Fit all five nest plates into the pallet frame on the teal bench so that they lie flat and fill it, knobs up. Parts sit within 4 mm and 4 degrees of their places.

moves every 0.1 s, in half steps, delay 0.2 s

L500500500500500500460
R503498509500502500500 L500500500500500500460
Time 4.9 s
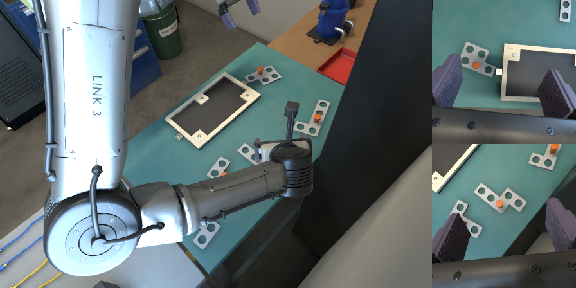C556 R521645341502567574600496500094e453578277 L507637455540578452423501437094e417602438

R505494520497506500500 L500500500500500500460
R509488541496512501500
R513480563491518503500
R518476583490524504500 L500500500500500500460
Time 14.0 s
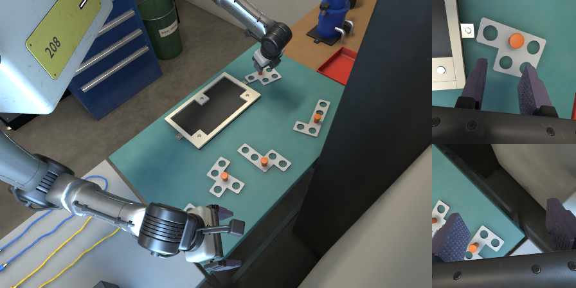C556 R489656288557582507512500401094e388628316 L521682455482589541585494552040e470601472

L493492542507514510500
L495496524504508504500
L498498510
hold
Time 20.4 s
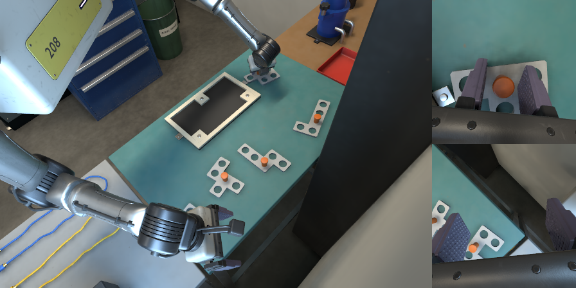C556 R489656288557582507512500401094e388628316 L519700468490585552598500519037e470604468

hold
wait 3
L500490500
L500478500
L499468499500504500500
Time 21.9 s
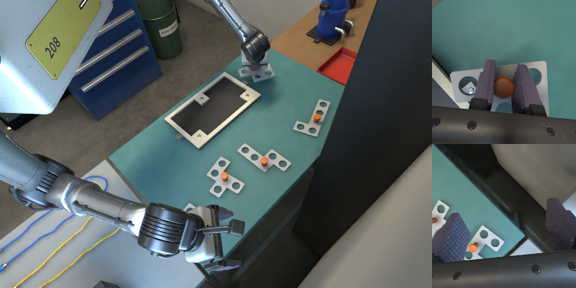C556 R489656288557582507512500401094e388628316 L514690465503585553600500493023e465597479

L475500480500538500500
L477500478500538500500
L475500477500540500500
L475500477499540499500
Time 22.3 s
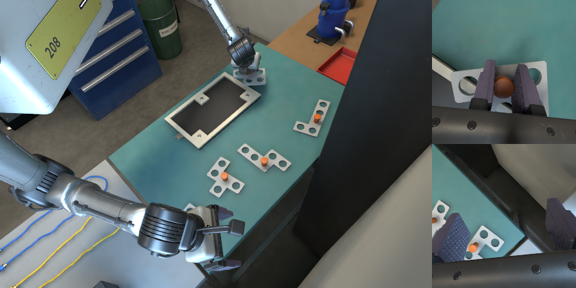C556 R489656288557582507512500401094e388628316 L509690460518585550594500466023e462595482

L474500478499540499500
L475500477500538500500
L474500475500538500500
L475498477500538500500
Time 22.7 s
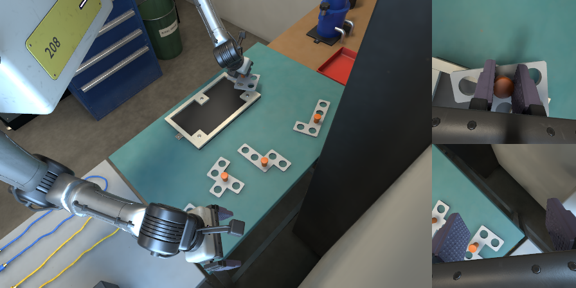C556 R489656288557582507512500401094e388628316 L504690455532585542581500441023e459594485

L474498478500540500500
L474500475500540500500
L475500474500540500500
L474500475500538500500
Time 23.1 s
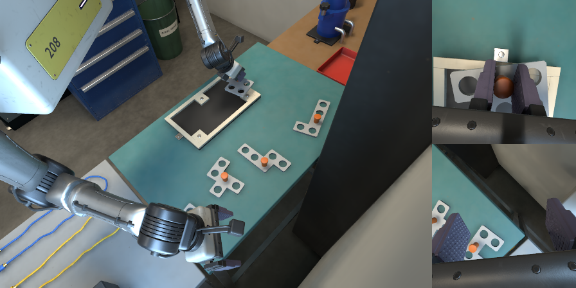C556 R489656288557582507512500401094e388628316 L499690450542585532561500421023e457592487

L472498477500538500500e500490508
L471500475499540501500
L472500474499540501500
L474500475500540500500
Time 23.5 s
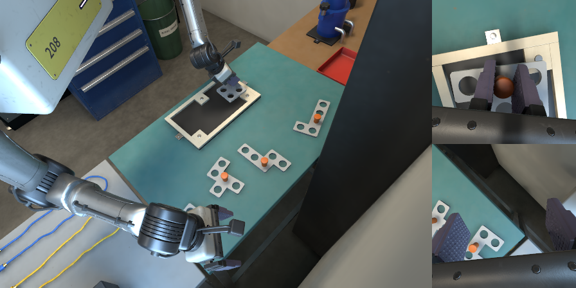C556 R489656288557582507512500401094e388628316 L494690445549585520537500407023e455591488

L472498477500538500500
L472498477499538499500
L471500475499540499500
L470500474500540500500
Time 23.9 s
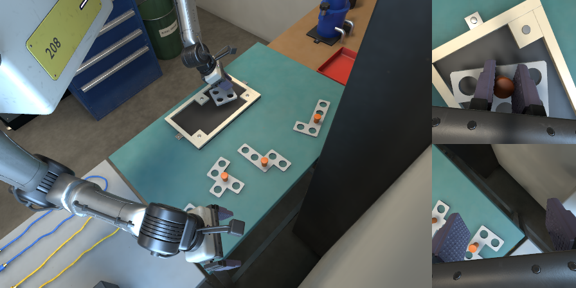C556 R489656288557582507512500401094e388629316 L488690439553585505509500400023e455589490

L470500474500540500500
L471498475500538500500
L471500475500538500500
L471498475499540501500
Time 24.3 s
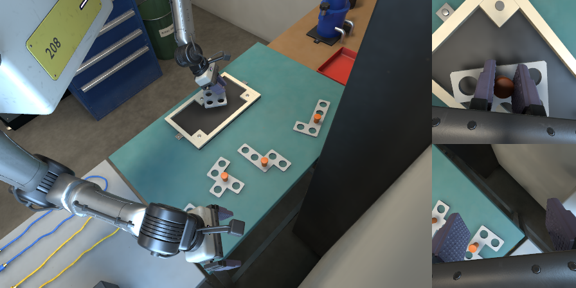C556 R489656288557582507512500401094e388629316 L482690434552585490480500402023e454588491

L471500475499540501500
L469498477500538500500
L468500475500538500500
L468500475500540500500
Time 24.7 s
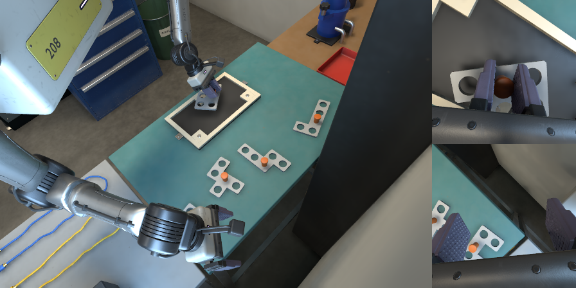C556 R489656288557582507512500401094e388629316 L476690428547585475454500411023e454587491

L469500477500540500500
L469500477500540500500
L469504477500538500500
L472508479500534500500
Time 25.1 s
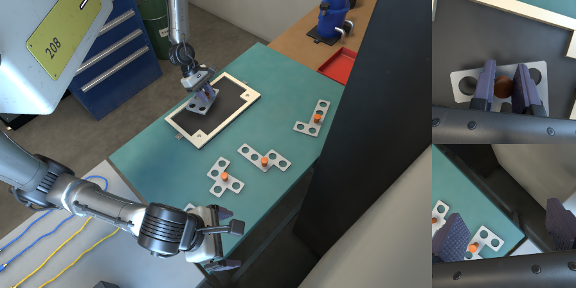C556 R489656288557582507512500401094e388629316 L470690423539585463431500428023e455587491

L476510484500530500500
L482512487499522501500
L487512493499514501500
L494510497
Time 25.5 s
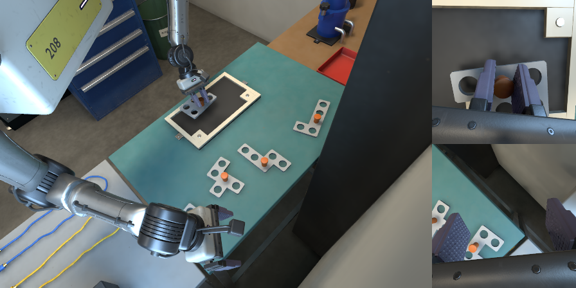C556 R489656288557582507512500401094e388629316 L464691419529585455415500447023e457588490

L497508500
L500506500
hold
hold
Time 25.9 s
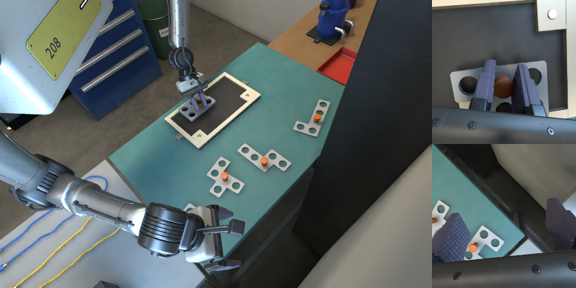C556 R489656288557582507512500401094e388629316 L462694418525584453412500452023e457590489

L500500500
L500500500500502500500
hold
hold
L501502501503500500500
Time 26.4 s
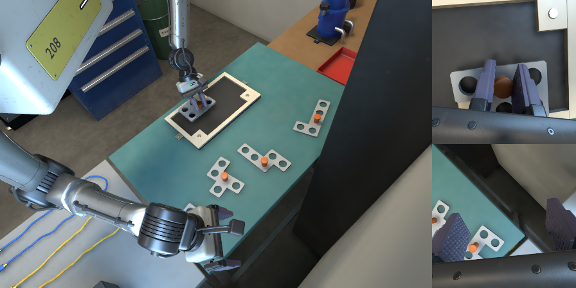C556 R489656288557582507512500401094e388629316 L462694417525584452412500453023e457590488

L501504501
L500506500
L499506501
L499504501
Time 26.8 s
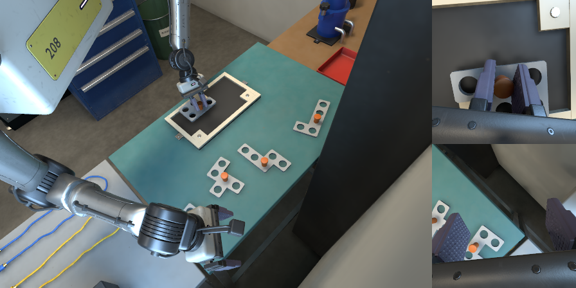C556 R489656288557582507512500401094e388629316 L463695418525585453412500453023e458590488

L500504500
L500504500e507502493
L500504500
L501506504
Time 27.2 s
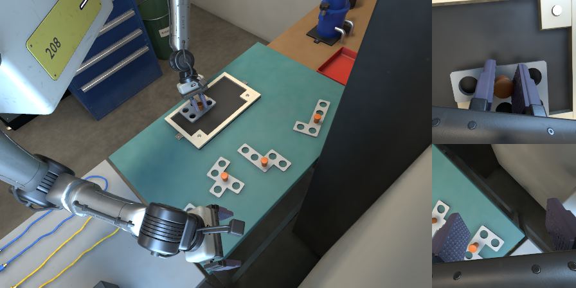C556 R489656288557582507512500401094e388629316 L463696418525585453412500453023e457591487

L501508507
L500506506
L501504504
hold
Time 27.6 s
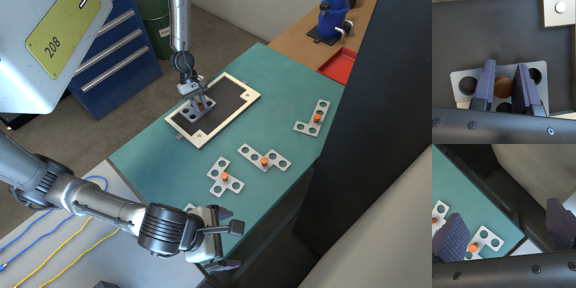C556 R489656288557582507512500401094e388628316 L462698418525585453412500453023e458592487

L500502503
hold
hold
L500500503500500500517
hold
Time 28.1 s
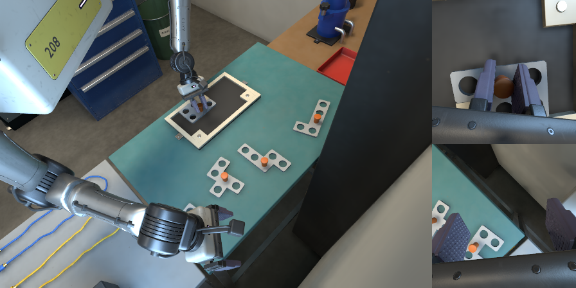C556 R489656288557582507512500401094e388628316 L462698418525585453412500453023e458592486

hold
hold
L500500500
hold
L500496500
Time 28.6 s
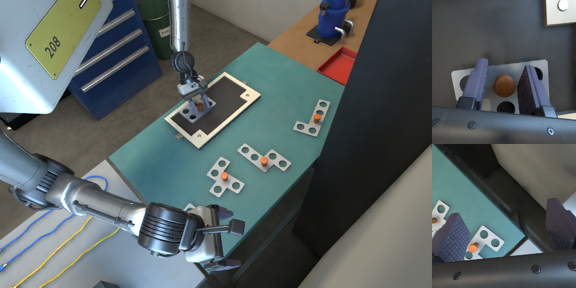C556 R489656288557582507512500401094e388628316 L463698419525585453412500453040e457592487

L500478500
L503458500
L514438498500496500500
L533430494500492500500
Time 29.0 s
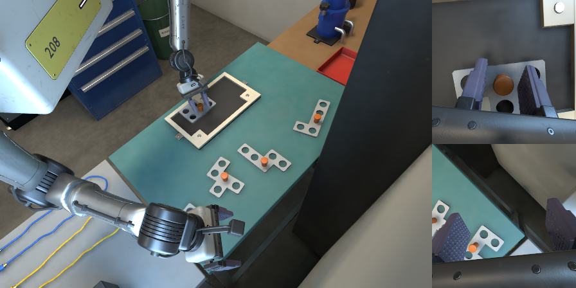C556 R489656288557582507512500401094e388628316 L462695419525585453412500453040e458591487

L557434487500486500500
L578444481500480500500
L597462477500474500500
L607476476500472500500
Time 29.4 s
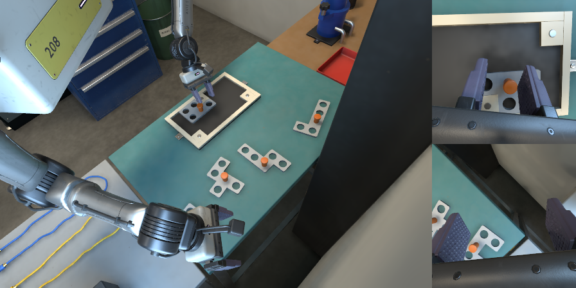C556 R489656288557582507512500401094e388628316 L471682417528585456416500446040e461582491

L611490475500472500500
L612496473500472500500
L612500476500470500500
L612500476500470500500
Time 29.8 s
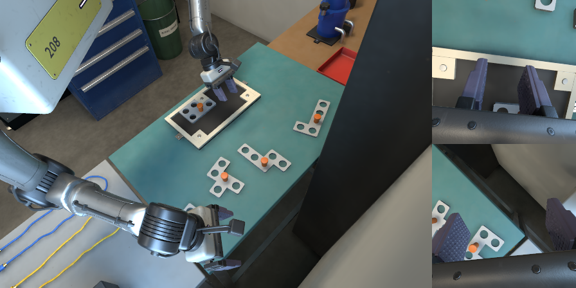C556 R489656288557582507512500401094e388628316 L493678413536585462428500431040e470580488

L610500476500470500500
L611500475500470497500
L610504476500470497500
L608510477500472500500
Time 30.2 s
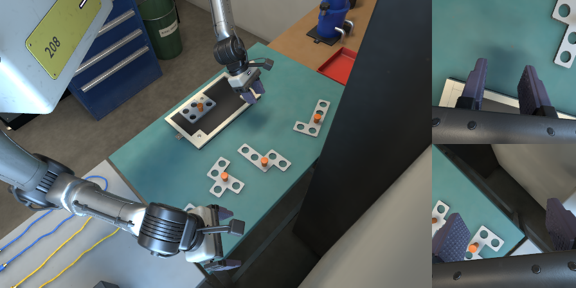C556 R489656288557582507512500401094e388628316 L516678408543585470444500417040e480582480

L611518477500472500500
L611526477500470500500
L610532476500470500500
L607532476501472499500
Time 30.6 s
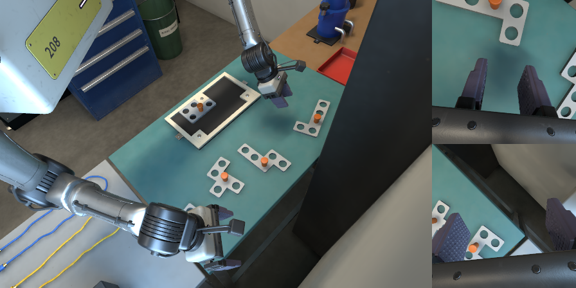C556 R489656288557582507512500401094e388628316 L539681404549585480462500407040e489585469

L598528479501474499500
L583522482500478500500
L558516489500484500500
L536512494501490499500
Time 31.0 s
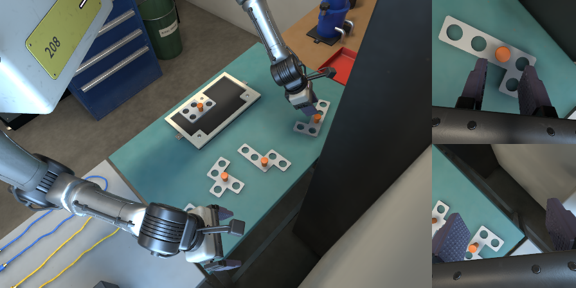C556 R489656288557582507512500401094e388628316 L560687400552585490481500402040e498591452

L516506499501494499500
L504502499
hold
hold
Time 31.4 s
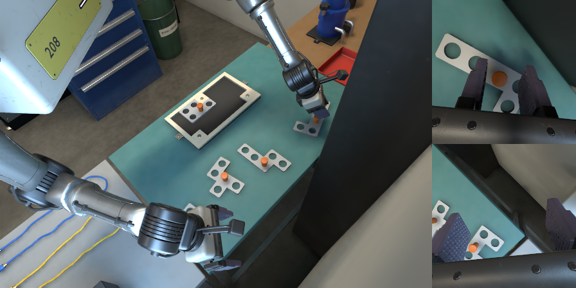C556 R489656288557582507512500401094e388628316 L567689399553585493488500401040e500593442

L499518501
L497534503
L496546501
L499546501
L500538500501500501500
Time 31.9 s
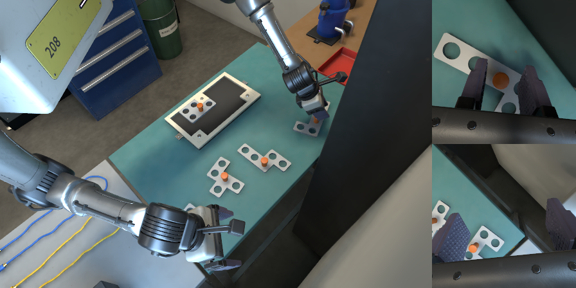C556 R489656288557582507512500401094e388628316 L567692399553585494488500401040e499595440

L500526500
L500512500
hold
L500500500
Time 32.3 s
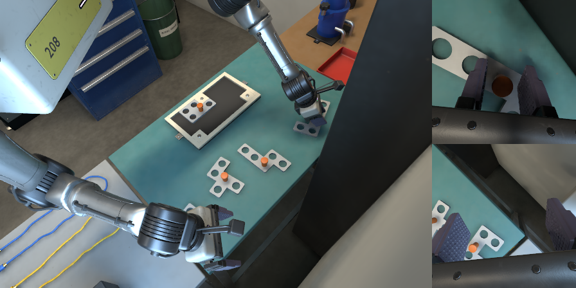C556 R489656288557582507512500401094e388628316 L567700399552585494488500401040e498600433

L500500500500500500460
hold
L500500500
hold
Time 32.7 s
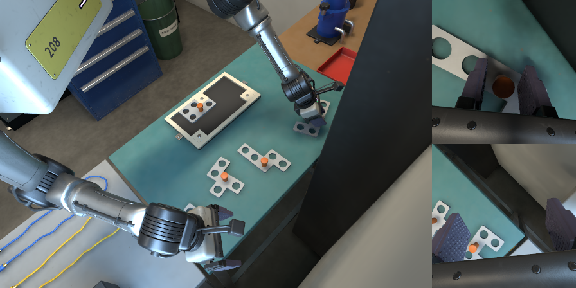C556 R489656288557582507512500401094e388628316 L567700399552585494488500401040e498600432

hold
hold
hold
hold
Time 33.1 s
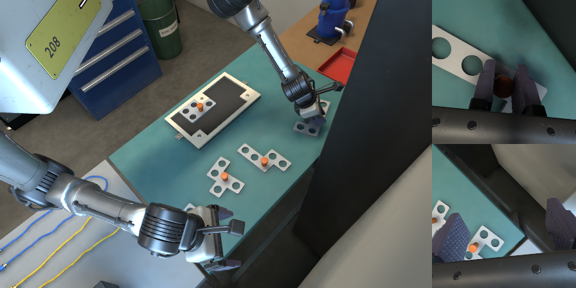C556 R489656288557582507512500401094e388628316 L567700399552585494488500401023e498600432

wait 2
L500490500
L499478501
L487468504500502500500
L472464508500504500500
L446466510500506500500
L425470514500508500500
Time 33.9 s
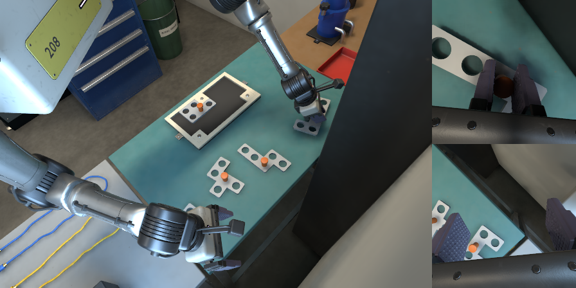C556 R489656288557582507512500401094e388628316 L566698399552585494488500401023e498598437

L405480516500512500500
L395490520499514501500
L389498520499514501500
L389500520500512500500
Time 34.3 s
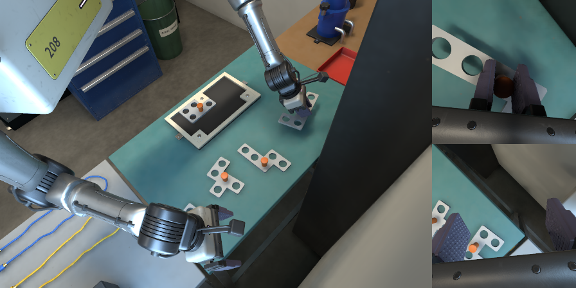C556 R489656288557582507512500401094e388628316 L551690401552585491482501402023e494594453

L389500520500512500500
L389500520500512500500e456500550
L391500521500512500500e458498546
L389502520500514500500
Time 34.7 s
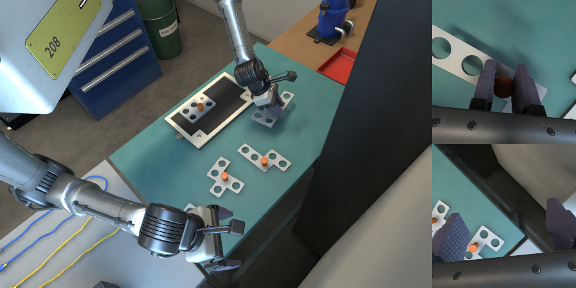C556 R489656288557582507512500401094e388628316 L528690405551585486473500404023e484594466

L389504520500514500500
L392506520500512500500
L401508517499510501500
L415512515500510500500
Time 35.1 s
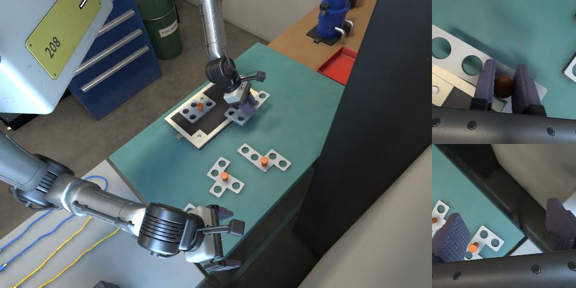C556 R489656288557582507512500401094e388628316 L505690409550585481464501407023e474594475

L439514511500508500500
L462514506
L483512502
L494510500
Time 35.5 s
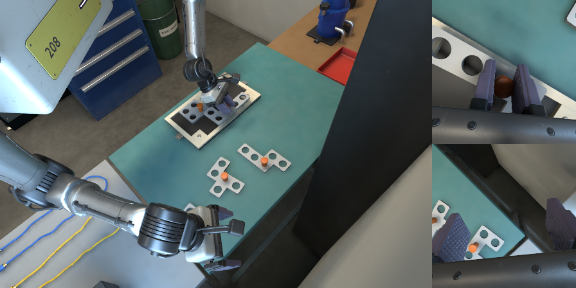C556 R489656288557582507512500401094e388628316 L488692411548585478458500409023e466596479

L500506500
hold
L501500501
hold
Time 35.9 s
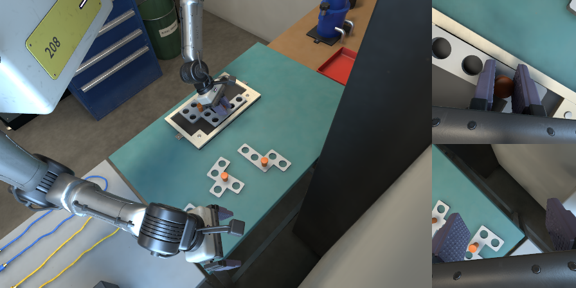C556 R489656288557582507512500401094e388628316 L485695411548585478457500410023e465597479

L500500500
hold
L500500500500502500500
L500502500
L499504501
L497504500
L500504500
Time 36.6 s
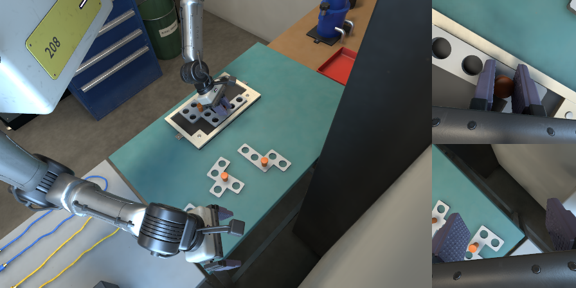C556 R489656288557582507512500401094e388628316 L485695412548585477457500410023e465597479

L501504501
L500506500
hold
L500504500
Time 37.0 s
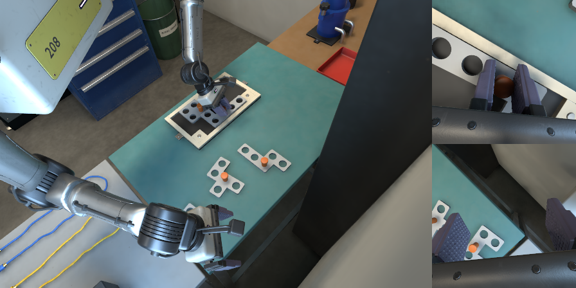C556 R489656288557582507512500401094e388628316 L485696412548585477457500410023e465598479

L504506502
L506508500
L504506499
L503504500
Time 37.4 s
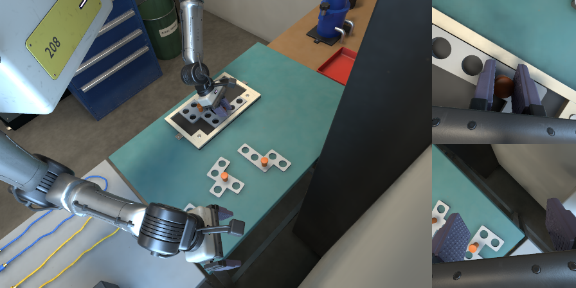C556 R489656288557582507512500401094e388628316 L485697412548585477457500410023e465598478

hold
hold
hold
L501502499500500500517
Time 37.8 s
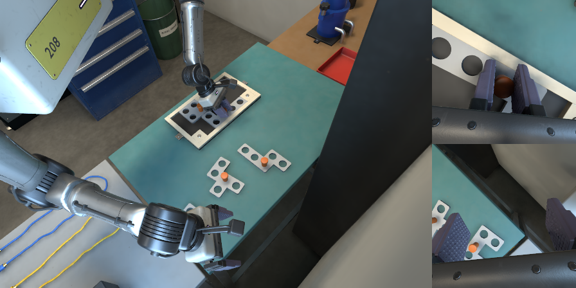C556 R489656288557582507512500401094e388628316 L486698412548585477457500410023e465599477

hold
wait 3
L500500500
hold
hold
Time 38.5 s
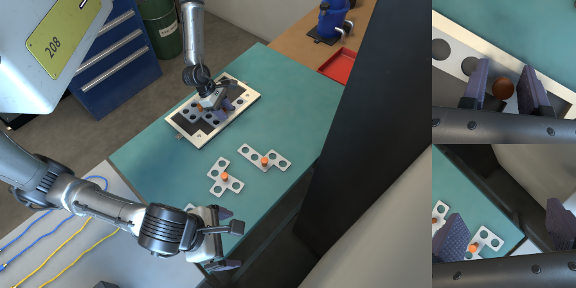C556 R489656288557582507512500401094e388628316 L486699411548585477457500410040e465599477

L500494500
L500482500
L500470500
L501462501
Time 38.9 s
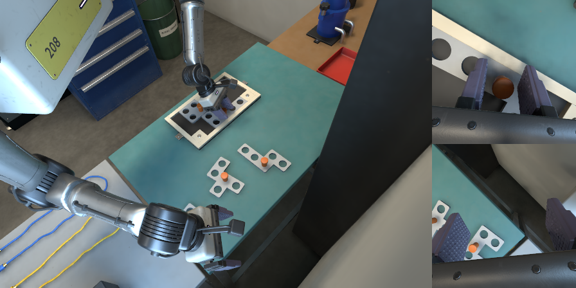C556 R489656288557582507512500401094e388628316 L486698412548585477457500410040e465599477

L503462494500502500500
L510466482
L522474460500502500500
L536484436500504500500e541510464
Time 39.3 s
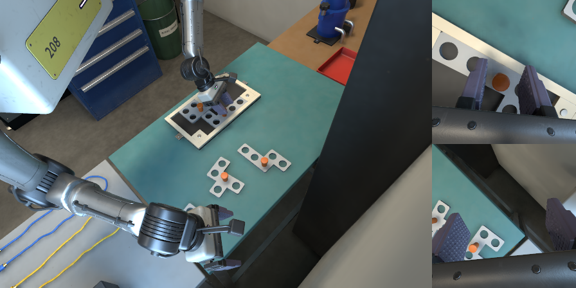C556 R489656288557582507512500401094e388628316 L486690411547585477456500410040e465595480

L546492415500506500500
L555498404500506500500
L556502397500506500500
L558504395500506500500
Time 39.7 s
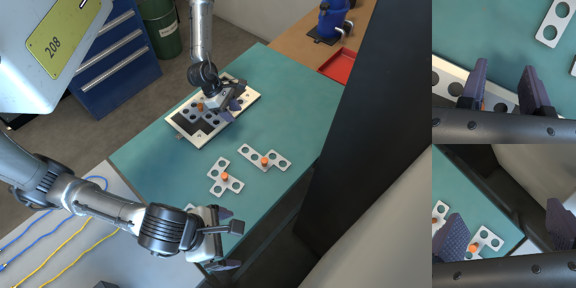C556 R489656288557582507512500401094e388628316 L495687397547585476453500412040e473597474

L558504395500506500500
L558504395500506500500
L553502402500506500500
L548502414
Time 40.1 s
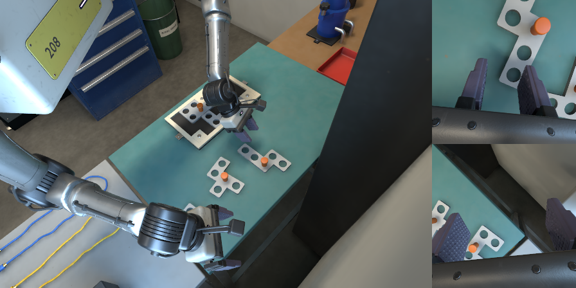C556 R489656288557582507512500401094e388628316 L507688376546585474450500414040e483602458

L537502434500504500500
L525502454
L515500475
L505500490
